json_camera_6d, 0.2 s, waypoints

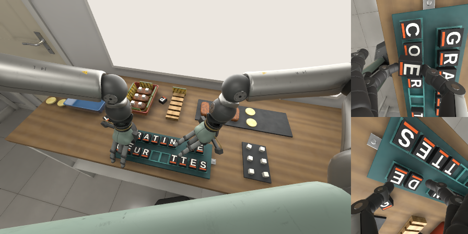R 97 121 607, -21 62 76, -90 18 -39, 56, tips 0 -38 144, 23 102 129, 0 36 146, -23 103 129. L -197 127 600, -11 65 75, 38 -67 64, 35, tips 0 28 144, 23 -78 145, 0 -25 146, -23 -78 145. Base. Camera 640, 0 -59 -81
{"right": {"position": [0.097, 0.121, 0.607], "rotation": [0.380, 0.767, -0.517, -0.902, 0.181, -0.393], "gripper": 0.056, "thumb": [0.000, -0.038, 0.144], "index": [0.023, 0.102, 0.129], "middle": [0.000, 0.036, 0.146], "ring": [-0.023, 0.103, 0.129]}, "left": {"position": [-0.197, 0.127, 0.600], "rotation": [-0.920, -0.351, 0.174, 0.377, -0.670, 0.639], "gripper": 0.035, "thumb": [0.000, 0.028, 0.144], "index": [0.023, -0.078, 0.145], "middle": [0.000, -0.025, 0.146], "ring": [-0.023, -0.078, 0.145]}, "base": [0.000, 0.000, 0.000]}

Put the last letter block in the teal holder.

{"right": {"position": [0.108, 0.095, 0.626], "rotation": [-0.004, 0.767, -0.641, -0.979, -0.135, -0.156], "gripper": 0.057, "thumb": [0.000, -0.038, 0.144], "index": [0.023, 0.102, 0.129], "middle": [0.000, 0.037, 0.146], "ring": [-0.023, 0.103, 0.129]}, "left": {"position": [-0.146, 0.135, 0.595], "rotation": [-0.941, -0.314, 0.128, 0.318, -0.683, 0.658], "gripper": 0.019, "thumb": [0.000, 0.018, 0.141], "index": [0.023, -0.077, 0.145], "middle": [0.000, -0.009, 0.141], "ring": [-0.023, -0.077, 0.145]}, "base": [0.000, 0.000, 0.000]}
